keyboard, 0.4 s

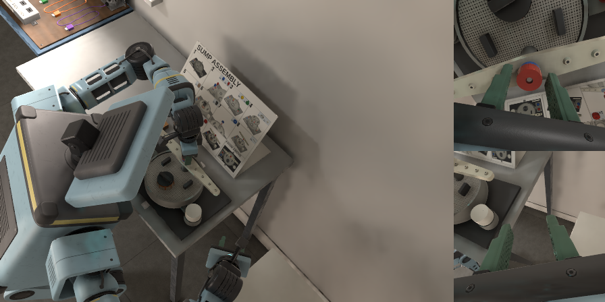R 159 1223 453, 18 64 74, 97 -1 -23, 43. L 15 1276 771, 1 100 0, -21 0 98, 43. Base. Camera 2271, 10 84 53, 99 -12 0

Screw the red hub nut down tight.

L> r7 x1
